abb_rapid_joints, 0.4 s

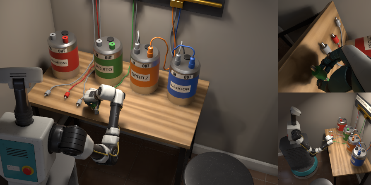R joints 36 16 97 -131 89 103, 565 -130 756, 41 -7 -91, 18 98 1, 18, tips 14 30 124, 24 63 126, 7 62 125, -9 40 60, -21 40 54. Torso joints 180. Base. Camera -834 -558 2242, 71 9 -69, 15 -99 3
MoveAbsJ [36.1,16.3,97.2,-131.4,88.9,102.9], vmax, fine, tool0;
g_MoveTo 17.8;
Set_thumb [14.1,29.7,124.2];
Set_index [23.9,62.5,125.8];
Set_middle [6.5,62.4,124.7];
Set_ring [-9.4,40.0,60.3];
Set_little [-21.0,39.9,54.2];
Set_torso [179.9];
Set_base [0.0,0.0,0.0];

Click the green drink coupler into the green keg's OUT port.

MoveAbsJ [39.5,20.9,107.3,-127.7,84.5,103.7], vmax, fine, tool0;
g_MoveTo 2.7;
Set_thumb [18.2,52.7,116.2];
Set_index [21.9,48.5,120.8];
Set_middle [5.5,53.5,120.8];
Set_ring [-10.4,41.2,56.6];
Set_little [-21.2,41.3,51.0];
